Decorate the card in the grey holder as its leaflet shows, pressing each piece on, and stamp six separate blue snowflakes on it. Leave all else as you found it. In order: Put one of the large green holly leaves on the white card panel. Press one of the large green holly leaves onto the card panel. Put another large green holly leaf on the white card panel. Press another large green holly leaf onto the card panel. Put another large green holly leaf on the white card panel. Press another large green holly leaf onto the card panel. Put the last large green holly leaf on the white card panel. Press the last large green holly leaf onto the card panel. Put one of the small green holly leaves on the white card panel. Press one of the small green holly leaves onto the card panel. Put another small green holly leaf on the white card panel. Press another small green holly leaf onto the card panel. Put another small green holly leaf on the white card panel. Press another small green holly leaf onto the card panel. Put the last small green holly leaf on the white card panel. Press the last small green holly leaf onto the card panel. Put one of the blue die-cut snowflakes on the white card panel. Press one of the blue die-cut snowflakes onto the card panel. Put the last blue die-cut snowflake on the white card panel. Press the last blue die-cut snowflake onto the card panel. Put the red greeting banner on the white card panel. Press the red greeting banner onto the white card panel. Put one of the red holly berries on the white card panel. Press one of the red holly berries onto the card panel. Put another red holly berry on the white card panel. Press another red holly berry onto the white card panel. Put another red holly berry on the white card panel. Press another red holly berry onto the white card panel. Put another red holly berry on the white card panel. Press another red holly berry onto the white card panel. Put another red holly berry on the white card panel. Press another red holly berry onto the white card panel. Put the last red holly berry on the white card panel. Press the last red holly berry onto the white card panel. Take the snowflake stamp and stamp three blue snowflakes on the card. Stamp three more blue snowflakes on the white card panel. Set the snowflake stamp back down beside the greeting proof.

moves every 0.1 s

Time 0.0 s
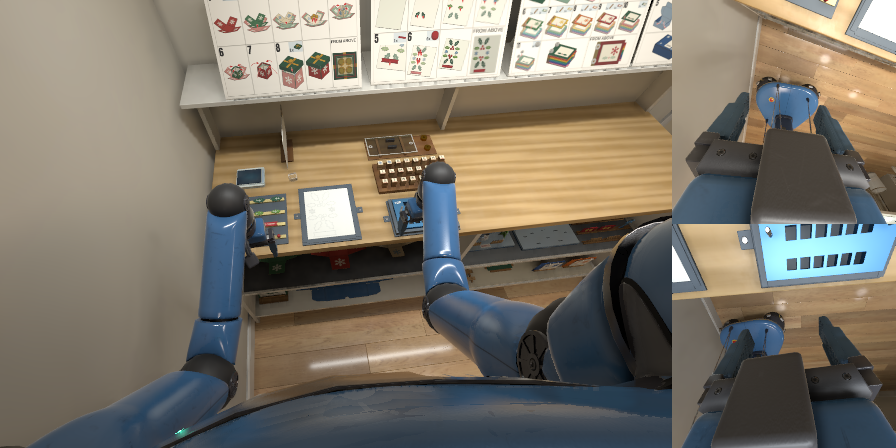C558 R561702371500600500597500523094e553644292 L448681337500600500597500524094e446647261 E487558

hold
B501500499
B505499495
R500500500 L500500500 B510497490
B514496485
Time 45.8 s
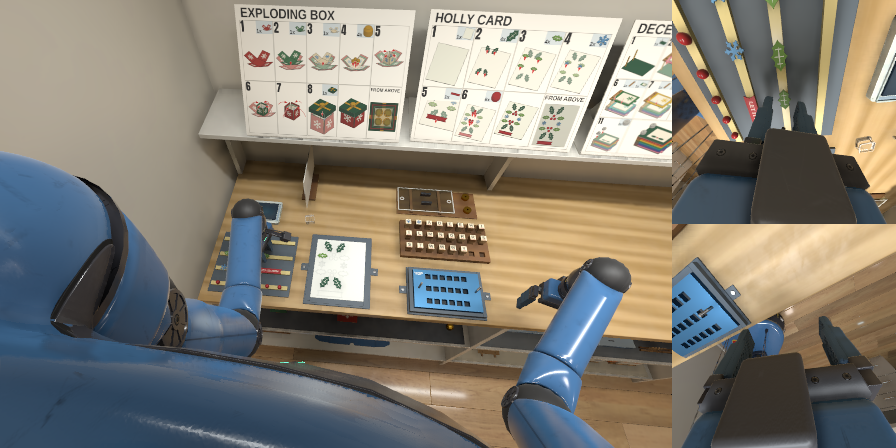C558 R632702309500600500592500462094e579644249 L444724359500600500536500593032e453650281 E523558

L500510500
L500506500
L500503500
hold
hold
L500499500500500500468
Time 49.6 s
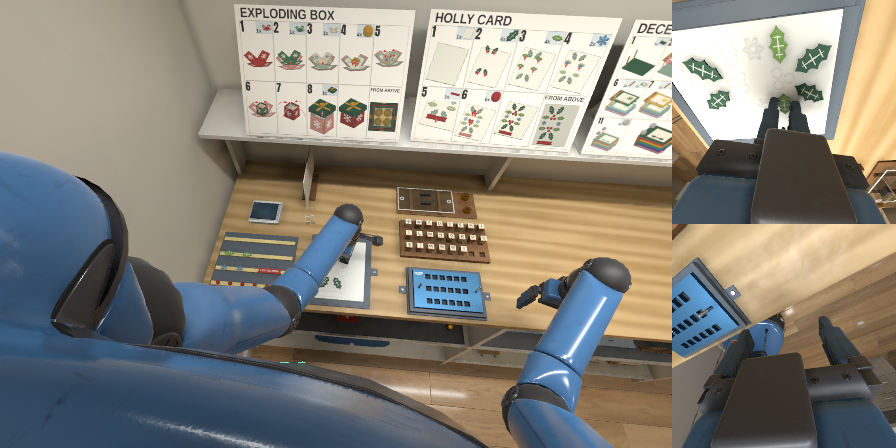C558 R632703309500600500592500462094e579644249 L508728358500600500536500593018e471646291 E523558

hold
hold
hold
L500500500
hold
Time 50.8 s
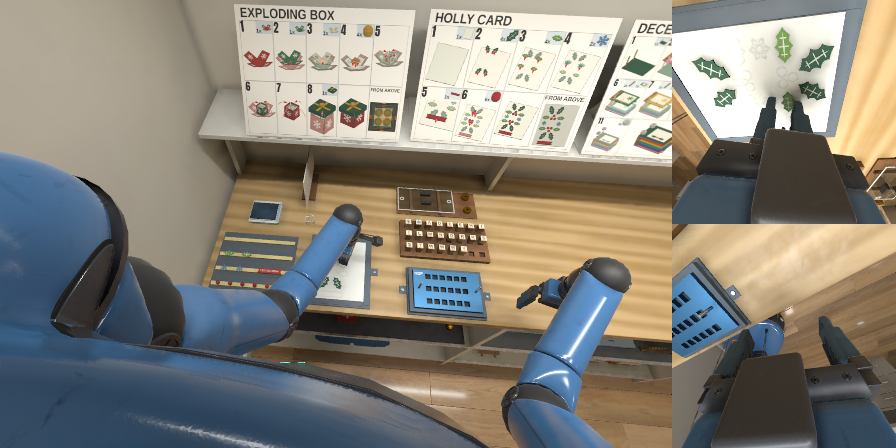C558 R632703309500600500592500462094e579644249 L507726356500600500536500593024e470647289 E523558

L496504490
L498506497
hold
L500502500
hold
hold
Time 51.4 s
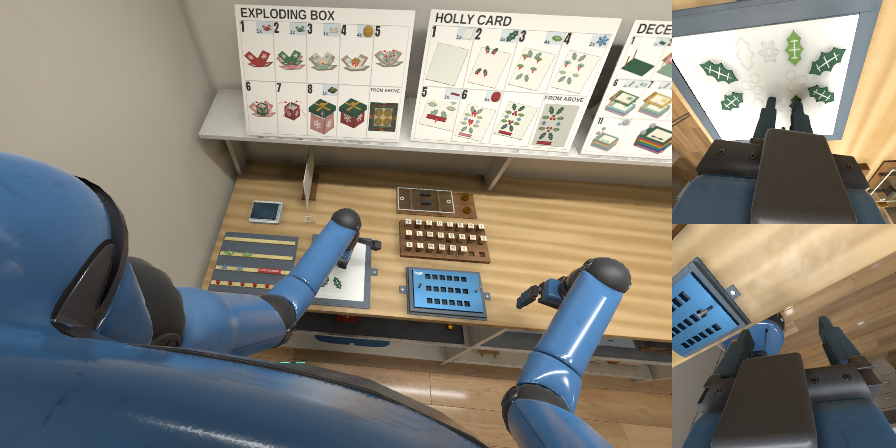C558 R632703309500600500592500462094e579644249 L506727355500600500536500593024e469648287 E523558

L500496500
L498491500500499500508
L488488501500496500500
L474490502500492500500
L462491503500491500500
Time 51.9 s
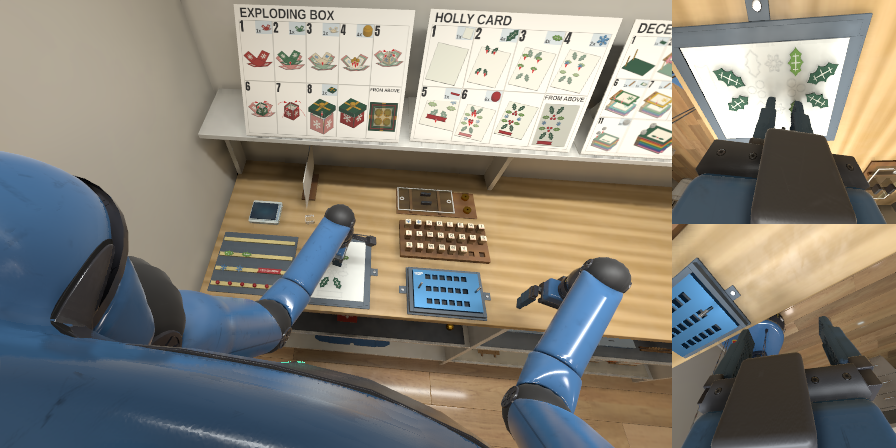C558 R632703309500600500592500462094e579644249 L500723355500600500530500596031e466649284 E523558

L455491503500491500500
L451493503500490500500
L451495504500490500500
L452497505500491500500
L452498504500491501500
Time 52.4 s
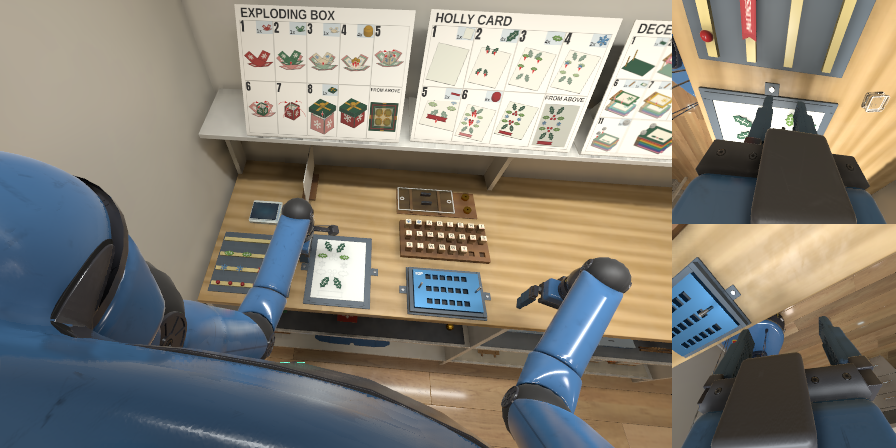C558 R632702309500600500592500462094e580644249 L474719357501600500512500599032e459650279 E523558

L451498504500491501500
L451499504500490501500
L452500504500490501500
L452501505500491501500
L451503505500491501500
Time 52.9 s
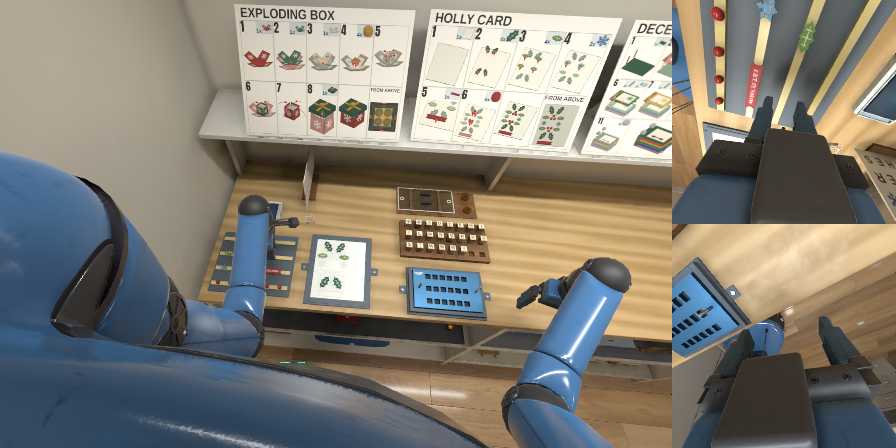C558 R632702309500600500592500462094e579644249 L447719359500600500493500600032e454650280 E523558

L453506504500491501500
L462506503500492500500
L473505503500493500500
L486503501500496501500
hold
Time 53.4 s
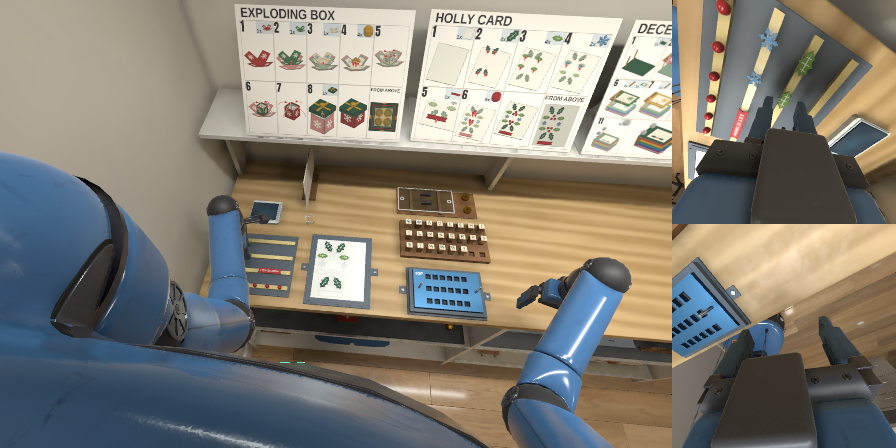C558 R632702309500600500592500462094e580644249 L429722361501600500480500598032e450649285 E523558

hold
hold
L499500500500507500500
L498501501500513500500
L498501501500515500500
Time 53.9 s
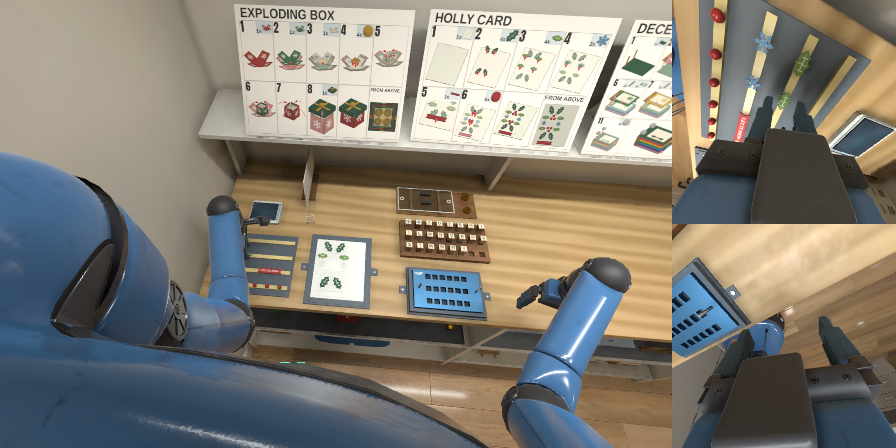C558 R632703309500600500592500462094e579644249 L428722361500600500489500599032e449649285 E523558

L498501500500516500500
L498502500500516500500
L498502500500515500500
L498501500500514500500
L499501500500511500500
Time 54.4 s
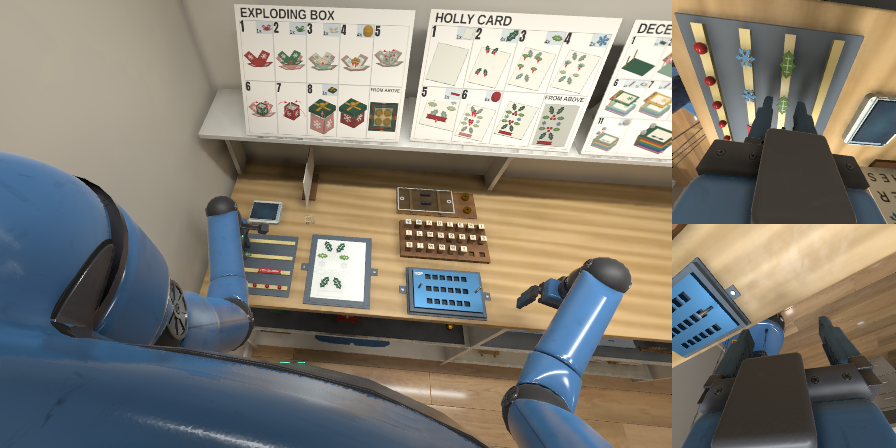C558 R632703309500600500592500462094e579644249 L427723361500600500519500598032e449649286 E523558

L500504500500506500500
L500507500
L500507500
L500505500
hold
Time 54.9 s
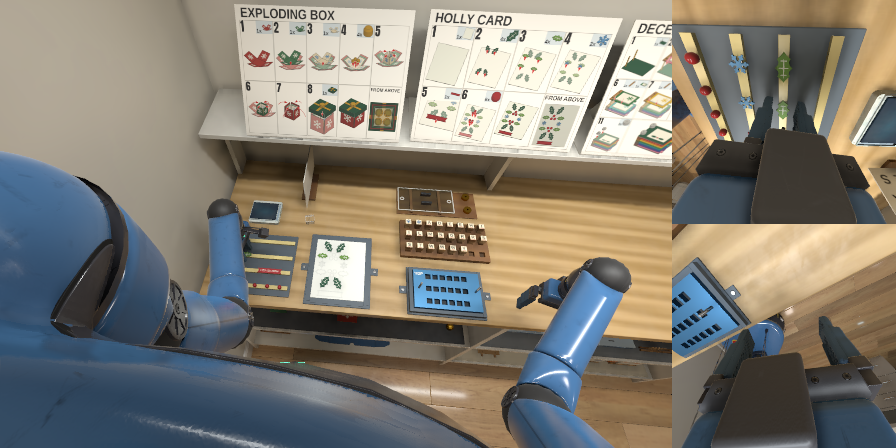C558 R632703309500600500592500462094e579644249 L427726361500600500524500597032e449648286 E523558

hold
L500499500500500500468
hold
hold
hold
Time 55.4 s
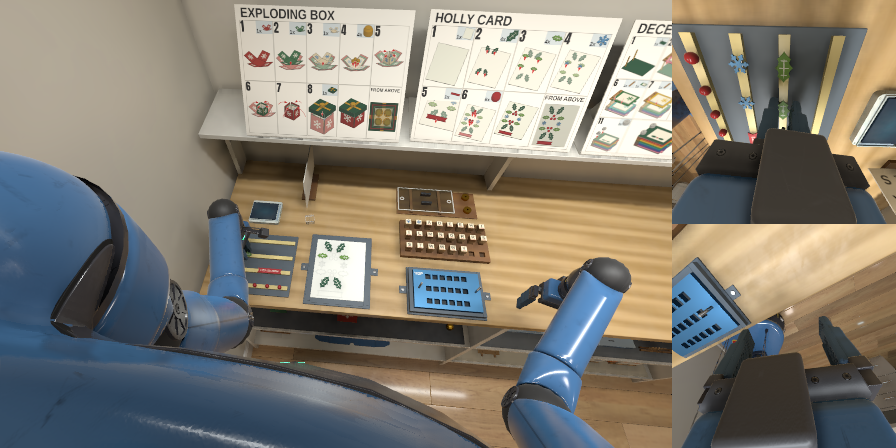C558 R632703309500600500592500462094e579644249 L427726361500600500524500597018e449648286 E523558

hold
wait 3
L500494500
L501488499
L511487497500501500500
L523490494500502500500
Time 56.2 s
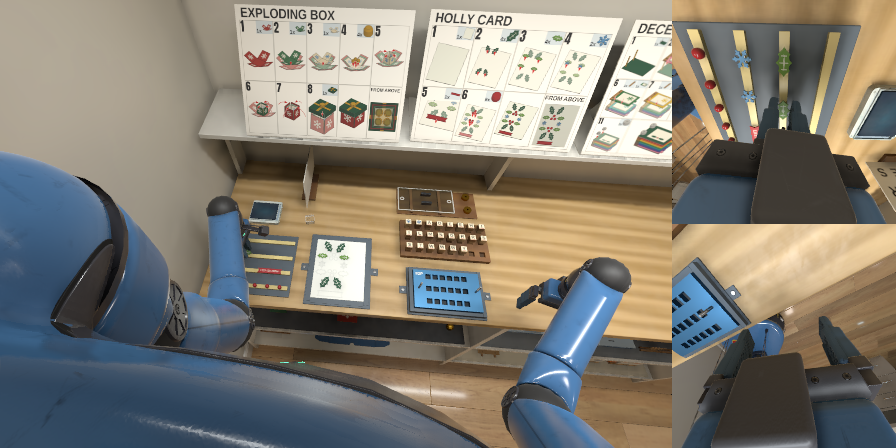C558 R632702309500600500592500462094e580644249 L429722360500600500525500597018e450649284 E523558

L534492492500502500500
L541492491500502500500
L543495490500503500500
L543498489500503499500
L543500490500502499500
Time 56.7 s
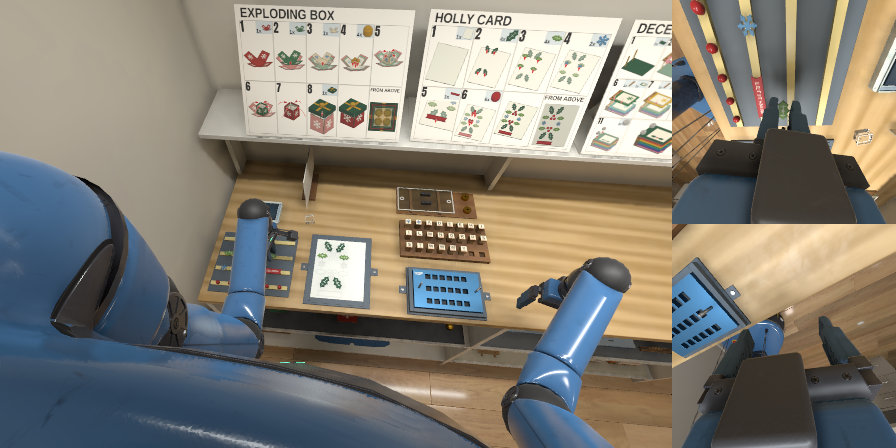C558 R632703309500600500592500462094e579644249 L451719355499600500530500596018e455651276 E523558

L543501490500502499500
L543503489500502499500
L544504490500502499500
L544506491500502499500
L542509490500502500500
